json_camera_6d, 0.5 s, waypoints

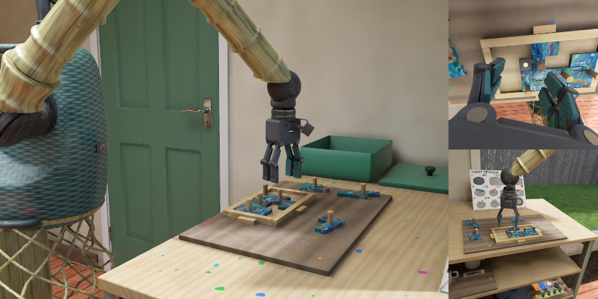R 154 65 1160, 0 98 18, -80 11 -58, 70. Base. Camera 370, -1 -98 -18
{"arm": {"position": [0.154, 0.065, 1.160], "rotation": [0.593, 0.144, -0.792, -0.805, 0.111, -0.583], "gripper": 0.070}, "base": [0.000, 0.000, 0.000]}

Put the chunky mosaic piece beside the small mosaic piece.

{"arm": {"position": [0.267, 0.046, 1.277], "rotation": [0.079, 0.187, -0.979, -0.997, 0.022, -0.076], "gripper": 0.072}, "base": [0.000, 0.000, 0.000]}
